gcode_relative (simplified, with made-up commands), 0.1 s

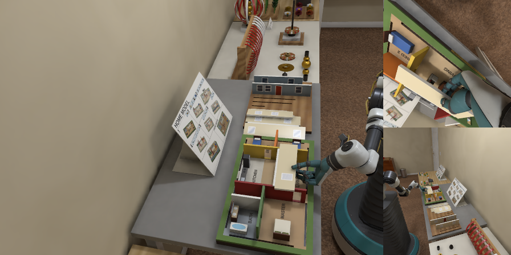R 525 -409 107, 26 -96 -13, -3 12 -99, 7, tips 15 36 125, 24 57 126, 6 57 126, -10 40 66, -22 39 60. Base. Camera 1439 -186 1078, -63 -47 -62, -51 85 -12

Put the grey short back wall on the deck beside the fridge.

G91 G1 X0.0 Y0.0 Z0.0 A0.0 B0.0 C0.0 S0.0
M100 (thumb) 1.0 7.9 -2.9
M100 (index) 0.0 -3.1 -1.3
M100 (middle) -1.0 -3.7 -1.9
M100 (ring) 0.0 0.0 -2.0
M100 (little) 0.0 0.0 -2.0
